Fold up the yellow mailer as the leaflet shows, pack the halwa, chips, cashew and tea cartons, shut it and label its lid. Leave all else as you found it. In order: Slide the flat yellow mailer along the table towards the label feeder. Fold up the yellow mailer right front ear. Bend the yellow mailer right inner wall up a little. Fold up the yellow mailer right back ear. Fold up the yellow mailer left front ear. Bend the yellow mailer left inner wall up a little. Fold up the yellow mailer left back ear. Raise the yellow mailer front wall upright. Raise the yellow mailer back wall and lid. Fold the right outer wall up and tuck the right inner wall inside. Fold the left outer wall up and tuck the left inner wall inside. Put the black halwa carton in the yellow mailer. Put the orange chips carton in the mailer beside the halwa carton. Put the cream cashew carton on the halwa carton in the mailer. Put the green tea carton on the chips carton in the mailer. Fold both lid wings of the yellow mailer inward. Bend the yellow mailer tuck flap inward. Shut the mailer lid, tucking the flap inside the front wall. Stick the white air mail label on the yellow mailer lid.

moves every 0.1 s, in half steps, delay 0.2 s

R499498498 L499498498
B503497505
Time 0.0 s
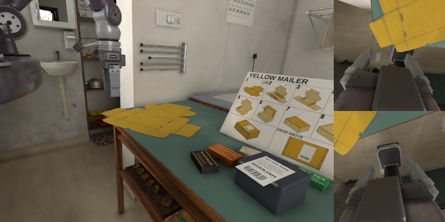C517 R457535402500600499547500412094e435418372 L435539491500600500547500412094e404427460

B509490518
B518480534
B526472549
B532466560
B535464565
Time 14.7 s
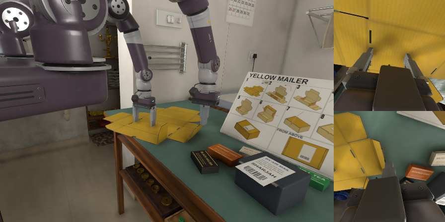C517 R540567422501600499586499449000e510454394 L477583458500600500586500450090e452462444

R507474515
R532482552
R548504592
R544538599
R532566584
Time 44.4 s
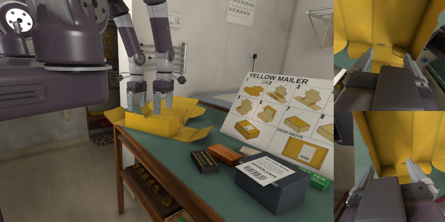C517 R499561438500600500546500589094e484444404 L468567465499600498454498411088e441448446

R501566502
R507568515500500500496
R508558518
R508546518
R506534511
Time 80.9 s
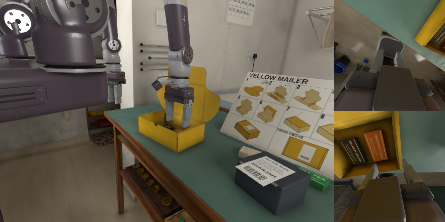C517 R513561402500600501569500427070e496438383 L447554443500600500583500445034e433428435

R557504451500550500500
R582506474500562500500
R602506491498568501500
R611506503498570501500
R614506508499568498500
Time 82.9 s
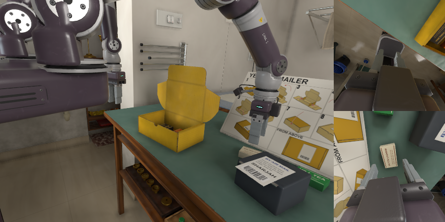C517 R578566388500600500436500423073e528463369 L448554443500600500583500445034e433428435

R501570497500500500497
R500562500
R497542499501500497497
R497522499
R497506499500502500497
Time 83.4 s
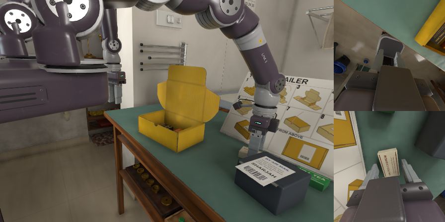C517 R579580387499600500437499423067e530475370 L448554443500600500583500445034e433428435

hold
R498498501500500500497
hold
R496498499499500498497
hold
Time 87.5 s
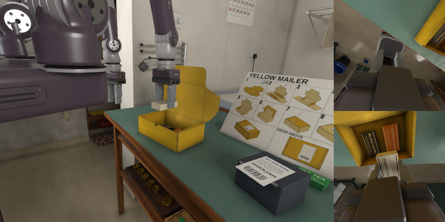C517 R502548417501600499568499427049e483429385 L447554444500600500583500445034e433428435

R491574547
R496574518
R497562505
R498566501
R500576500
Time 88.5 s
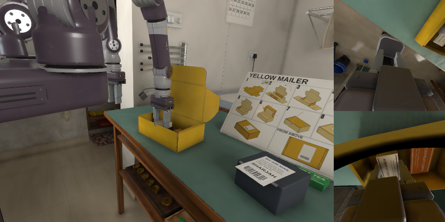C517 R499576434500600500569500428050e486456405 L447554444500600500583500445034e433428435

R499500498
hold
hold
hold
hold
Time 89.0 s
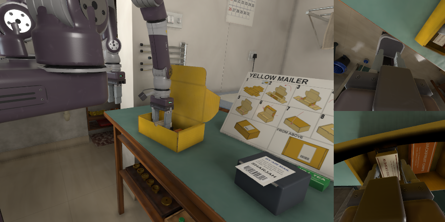C517 R499577434500600500569500428062e486456405 L447554444500600500583500445034e433428435

hold
R499468498
R499436498
R499424498
R499430498
R499458496
R499486498
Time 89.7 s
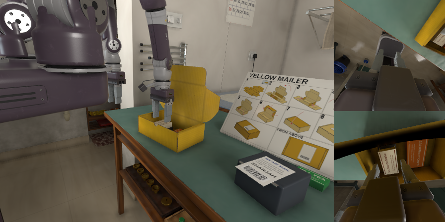C517 R499566434501600501569500428062e484448402 L447554443500600500583500445034e433428435

hold
hold
R497498499
hold
B501497495
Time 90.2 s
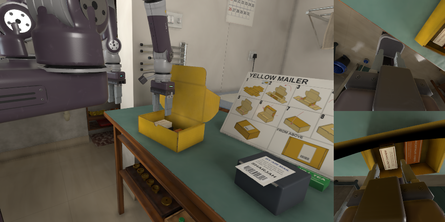C517 R499561434501600501569500428062e483444400 L447554444500600500583500445034e433428435

B505488482
B511475464
B515465450
B516460442
B515461443
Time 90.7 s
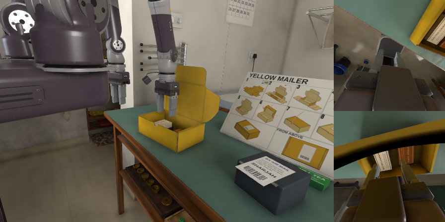C517 R507560427501600500565499424062e491444394 L456554440501600500580499440034e442428432

B513467452
B509478468
B504490486
hold
hold
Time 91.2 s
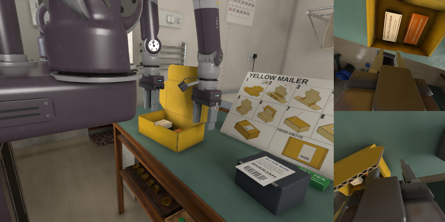C517 R537561400500600501550501413062e513443371 L489554422500600501568500426034e473428417

hold
hold
hold
hold
hold
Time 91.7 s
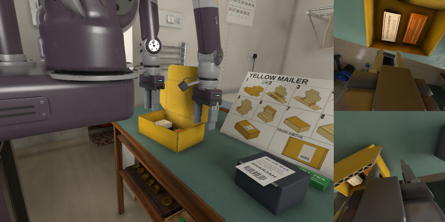C517 R537561400501600500550500413062e514444371 L489554422500600500567500426034e473428417

hold
R544498472 L470498531500482500500
R592498444500502500500 L442498561500464500500
R608498436500508500500 L432500572500458500500
R608500436500520500503 L430498573500458500500
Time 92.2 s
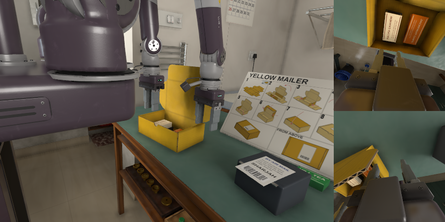C517 R541561398501600500550500413062e516444369 L487554425501600500571500430034e472428419

R609498433499548498500 L429498574500458500500
R608498431499578498503 L433498569500460500500
R609498433499592498500 L456498542500474500500
R609498433499594498500 L483500514501490502500
R609498433500594500500
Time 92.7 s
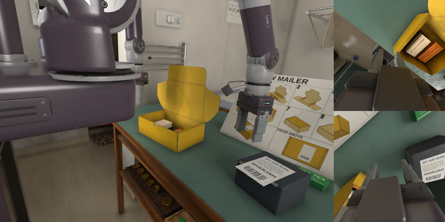C517 R573561379500600501507501400067e535451355 L468554446501600500593499464034e458427437

R609502433500594500504
R594518442499594498500
R571530455499588498500
R539522472499556498500
hold
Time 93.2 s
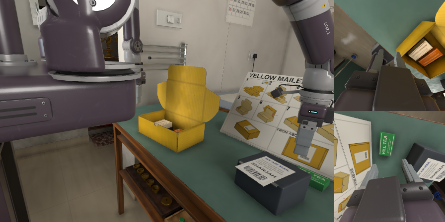C517 R599562364499600500434500425071e546463346 L467554446500600500594500466034e458427438

R500500500
hold
L498498501
R499504498502500499497
R502530496502502499500
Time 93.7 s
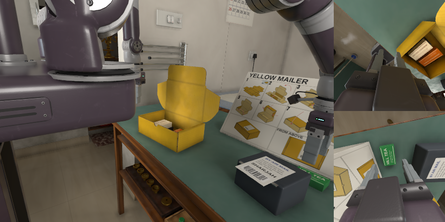C517 R604566360500600500418500443071e549469344 L467554446500600500594500466034e458427438

R506556494502504499497
R505566497
R502560499499500498497
R497542499499500498500
R497524499501500497497
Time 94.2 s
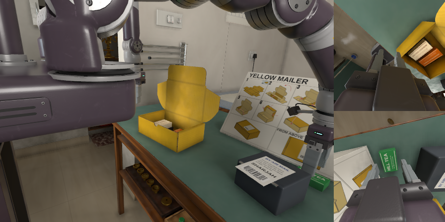C517 R605576360500600501417500444065e551478344 L467554446500600500594500466034e458427438

R498508501
R497502499500500500497
hold
R499498498500500500497
hold
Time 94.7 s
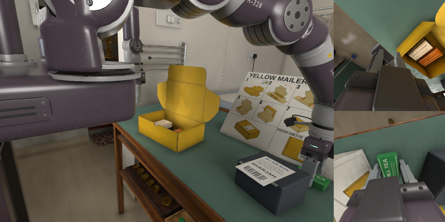C517 R605583360500600500417500444056e551484344 L467554446500600500594500466034e458427438

R498496501500500500497
hold
R497498499500500500497
hold
R499498498500500500497
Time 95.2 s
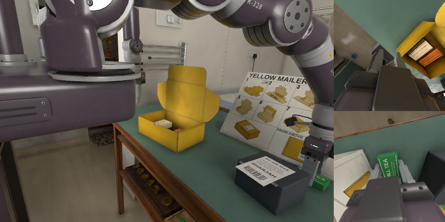C517 R605583360500600500417500444050e551484344 L467554446500600500594500466034e458427438

hold
R497492499
R497464499
R497438499
R497450499
hold
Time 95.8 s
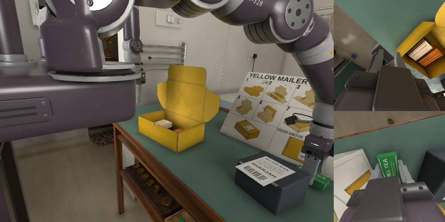C517 R605580360500600500417500444047e551481344 L467554446500600500594500466034e458427438

hold
hold
hold
R493448500500480500500
R482404505500458500500
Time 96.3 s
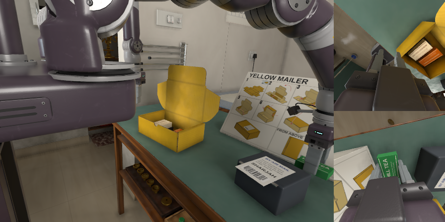C517 R605574360500600500417500444047e550476344 L467554446500600500594500466034e458427438

R447416517500448500500
R411458531500448500500
R390484539500450500500
R380494543498450501500
R374498545498448501500
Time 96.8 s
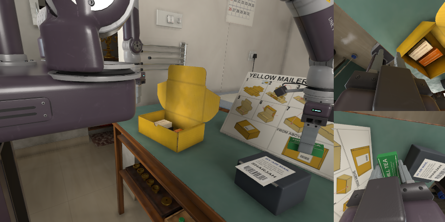C517 R595559363501600501441501419047e544457346 L467554446500600500594500466034e458427438

R374500545498448501500
R374500545501448502500
R377498545501448502500
R383498551499450503500
R390500561499450503500
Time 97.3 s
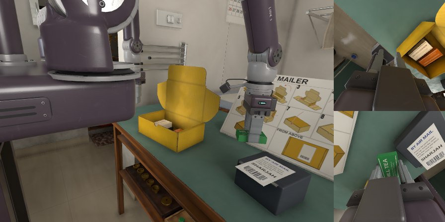C517 R562559376501600500485501401047e528443355 L467554446500600500594500466034e458427438

R398500575501448502500
R404500587501448502500
R410498593501450502500
R412498597501448502500
R416498599501448502500
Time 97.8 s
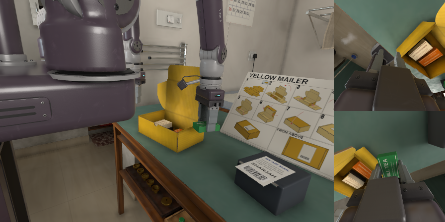C517 R534559394501600500532500405047e512440368 L467554446500600500594500466034e458427438

R422502593501452502500
R450516556501470502500
R481536519
R498562504
R501576497
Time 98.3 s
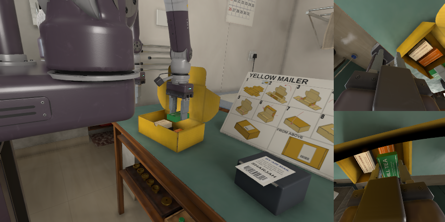C517 R514560417501600499568499426047e499445381 L467554447500600500594500466034e458427438

R499560498
R499532498
R498514497
R498504497502500499513
hold
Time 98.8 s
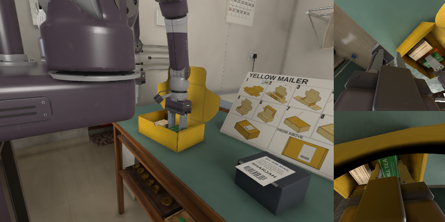C517 R514576418500600500568500427047e501457386 L467554447500600500594500466034e458427438

hold
hold
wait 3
R501498497
R502498496
hold
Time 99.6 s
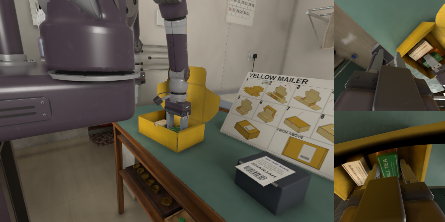C517 R514576418501600500568500427060e501457386 L467554447500600500594500466034e458427438

hold
hold
R499468498 L500442496498528497500
R499438498 L500386496497556495503
R498426494 L498366494496566493500
R498424494500496500500 L498366494496570493500
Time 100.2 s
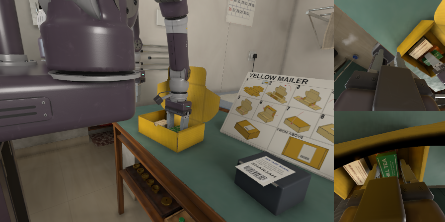C517 R515572418500600501568500427060e500452384 L467546447501600499588498453034e451418431

R499406498499480503500 L502368496496568493500
R500386500502464506497 L506376501497566495503
R500374500503456505500 L519392514498568494500
R499374498503454505500 L534414528499568491500
R499372498503452505500 L557444549499568491500
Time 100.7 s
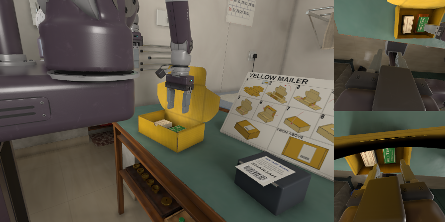C517 R514546418498600502581503441057e497433373 L468511447506600494543492410040e432405412

R500374500503452505497 L576472567501568490503
R506380498505454504500 L585498574503566486500
R517390496507454503500 L580520570505566482500
R537412491512454500500 L557550549505566485500
R561434485517456496497e516474469 L535582530503566486503e526524533
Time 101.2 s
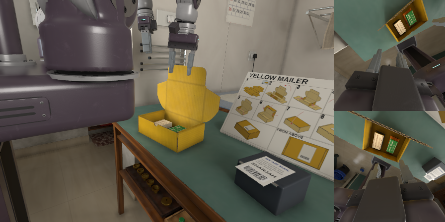C517 R515515418493600505597508477054e494420362 L484502461510599489487490401043e440408422

R588464477517456494500 L519608511505566485500e542552559
R605488475515456490500 L509614504505562485500e538552556
R609508478512456490500 L503574501504538491500
R596526479509456492497 L497526499
R566556481503454498500 L496500498502502499500
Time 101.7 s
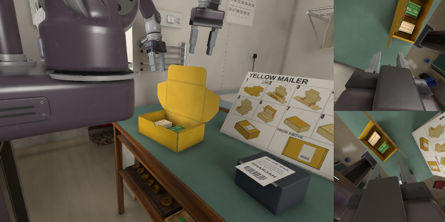C517 R537501413493598517597503524051e502417354 L494527468515597483429499430046e454422440

R537586488501454502500 L498496497
R517610496503454501500
R506612501504458500500
R500572500503474498500
R498526497503490498497
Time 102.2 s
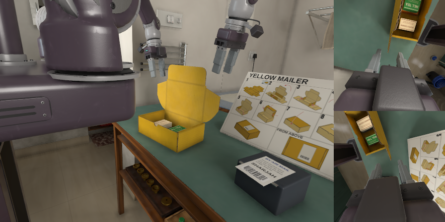C517 R549519411486598516580502560048e514427360 L493528468515597483427500431046e453422440

R497504495502498499497
hold
hold
hold
hold
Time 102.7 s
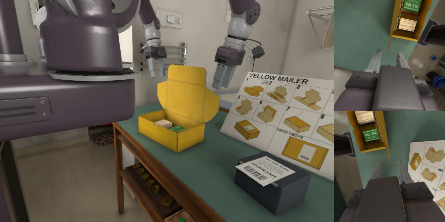C517 R549528410484597516572500569045e517432362 L493528468515597483427500431046e453422440

R499498498
L498498494
hold
hold
hold
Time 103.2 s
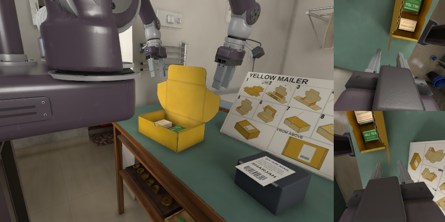C517 R549528411484597516573500569045e517432362 L493528468515597483427500431046e454422440

R493526504 L507524493502500499497
R488550508500502500477 L514550489502500499476
R489552509 L512554490
R493540507502500499472 L507540493500502500478
R494522502 L501520494
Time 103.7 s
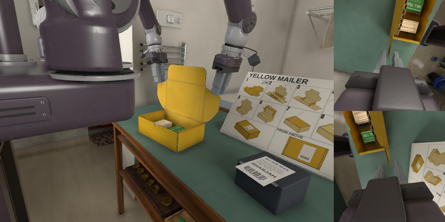C517 R548535412484597516573501568022e518435364 L495535467515597484427500431022e456425441

L497508492500500500500
hold
hold
hold
hold
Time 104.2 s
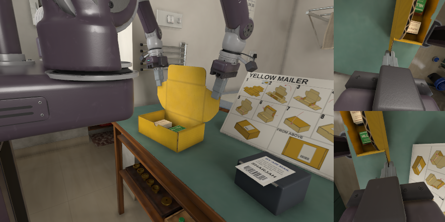C517 R547538412485597517573500569002e519437366 L496538466516597484427501431002e458428443

L500508496
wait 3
R496510498500512500500 L497508492500490500500
R488510493500534500500 L491508487500468500500
R481510489500556500500 L489508479500446500500
R474510488498572501500 L486508471498430501500
R467510490498582501500 L487508465498420501500
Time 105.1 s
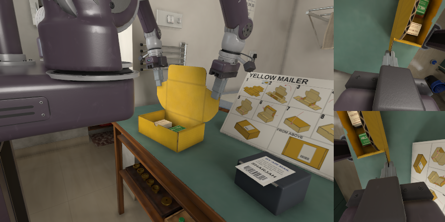C517 R547538412487597518580500560002e518436365 L495538466518597486435501424002e457427442

R466510495498584501500 L493508464498418501500
R467510500499582503500 L498508463497418499500
R467510504500582504500 L503508465496418500500
R470508509500576504500 L507508467496426500500
R476508511500562504500 L509508473497440502500
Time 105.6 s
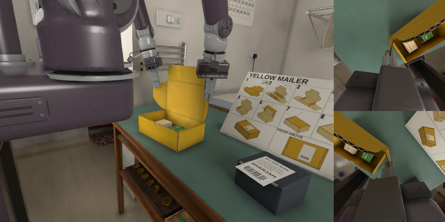C517 R538539410505597523599498483002e507427363 L492539457523597504511502401002e456420432

R481508512499550503500 L510508479497448502500
R483508511499548503500 L511508481496450500500e521500489
R484508512499552506500 L513506482497448502500
R483506514499556506500 L516506480498438504500e470542441
R485508514499554503500 L521506484502440506500
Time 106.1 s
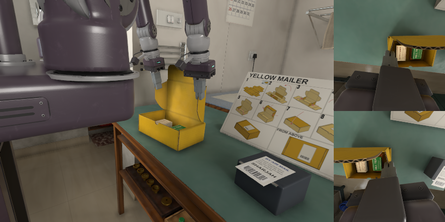C517 R533539412516597518578499437002e502427366 L494539452521597514556500417002e461418428

R486506511498546501500 L510506479505442504500
R493504504499518503514 L503502486503468501514
R505506492499478503500 L495504503502518499500
R510504486499454503509 L490502514501546497509
R512498485500450500500 L486498511499550498500
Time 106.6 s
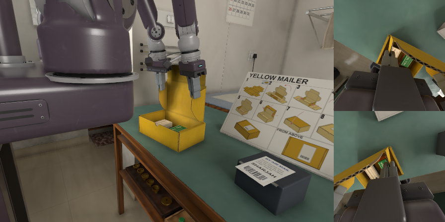C517 R530539415521597511547499412017e499429370 L497539448511597519585501448017e458425419

R511496484500452500500 L485498510500550500500
R511498484500452500508 L487498509500550500508
R516500488500444500500 L488498515500556500500
R520500487500434500500 L491498520502564499500
R521482484499436498504 L489482519502564499504
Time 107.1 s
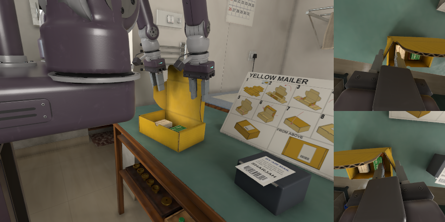C517 R533540412514597518580500440034e503427366 L494540452519597512555500416034e457422426

R515440479499448498500e509494487 L479440516500554500500e450484485
R509422477500464500500e491458460 L478422510501536502500
R501452483502482499500 L485452502501518502500
hold
R503500501 L500502500
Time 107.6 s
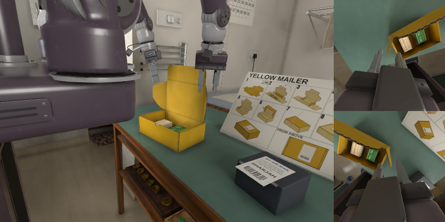C517 R538530408503597522599500486038e506422358 L490530457523597502508500400038e446419424

hold
hold
hold
R495498496
R496500498 L498498497
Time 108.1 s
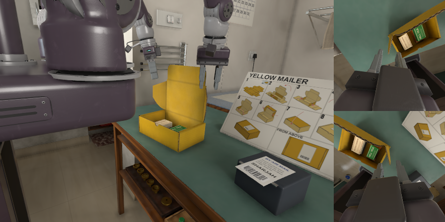C517 R538528407503597522599500488038e506421358 L490528458522597501505500400038e445419424

hold
hold
hold
R513498491493524507488 L512494516512530504519
R530500483487550513475 L524488534525560510538
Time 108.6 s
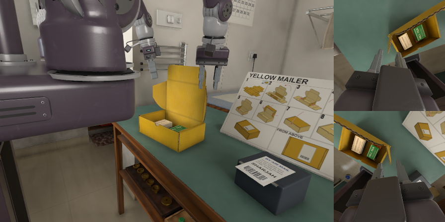C517 R538528407503597522599500488038e505421358 L490528457522597501505500400038e445419424

R539502482485558514500 L530486540529570512500
R537500484484558515487 L532486539529572512521
R534498483484558515500 L530484540528572511500
R530498483487554513500 L532486532527566509500
R517500489491534508500 L543492494518540505500
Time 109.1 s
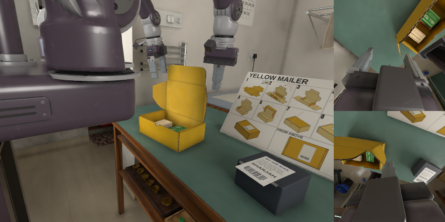C517 R545528404499599511586507449000e511424360 L496526466517598510456517412094e449420426

R506500494 L555496453
L561500435
L563500431
L563502431
L558506439
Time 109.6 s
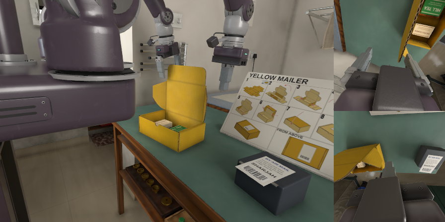C517 R550529402494600504569507428000e515427361 L509524462517597518430524433094e456421423

L545526471492500505500
L530542502486500511500
L515538512
L503522505499498498500
L489510490
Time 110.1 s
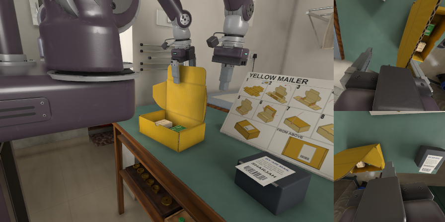C517 R550529402494600505569507428000e515427361 L524531452511599512428517432094e469429422

L477510479
L473516477
L474522478
L479528482
L480534484
